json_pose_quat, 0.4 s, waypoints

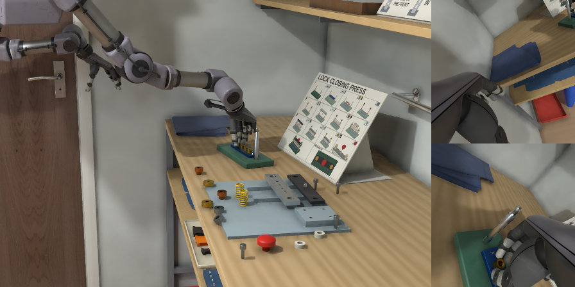R 643 -137 43, 3 1 -100, 81 58 3, 17, tips 16 30 123, 22 61 124, 5 63 124, -11 40 64, -27 38 58. L 320 340 175, 0 0 -100, -100 0 0, 96, tips 15 12 123, 26 -105 124, 5 -106 125, -16 -106 122, -40 -102 103. Base. Camera -332 -1855 589, 44 86 -27, 89 -46 1
{"right": {"position": [0.643, -0.137, 0.043], "rotation": [0.013, 0.459, 0.888, 0.010], "gripper": 0.017, "thumb": [0.016, 0.030, 0.123], "index": [0.022, 0.061, 0.124], "middle": [0.005, 0.063, 0.124], "ring": [-0.011, 0.040, 0.064], "little": [-0.027, 0.038, 0.058]}, "left": {"position": [0.320, 0.340, 0.175], "rotation": [0.001, -0.707, 0.707, 0.000], "gripper": 0.096, "thumb": [0.015, 0.012, 0.123], "index": [0.026, -0.105, 0.124], "middle": [0.005, -0.106, 0.125], "ring": [-0.016, -0.106, 0.122], "little": [-0.040, -0.102, 0.103]}, "base": [0.000, 0.000, 0.000]}

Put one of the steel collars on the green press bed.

{"right": {"position": [0.643, -0.137, 0.142], "rotation": [0.013, 0.459, 0.888, 0.012], "gripper": 0.025, "thumb": [0.015, 0.026, 0.125], "index": [0.023, 0.067, 0.126], "middle": [0.005, 0.067, 0.125], "ring": [-0.011, 0.040, 0.066], "little": [-0.027, 0.038, 0.059]}}
